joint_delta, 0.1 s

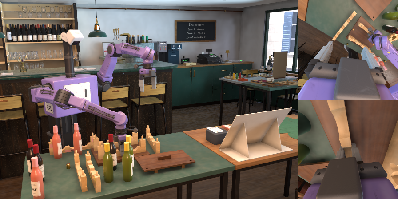R joints 95 0 57 66 89 74 -27, 537 29 836, 1 1 -100, -91 40 0, 24. L joints 155 4 5 73 25 -99 34, 554 242 1200, 0 0 -100, 0 -100 0, 94. Torso joints 760. Base. Camera 1741 -942 1507, -69 69 -22, 71 70 -2

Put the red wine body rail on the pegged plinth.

R498500499500499498502540 L500500500499500499500500 B500500500
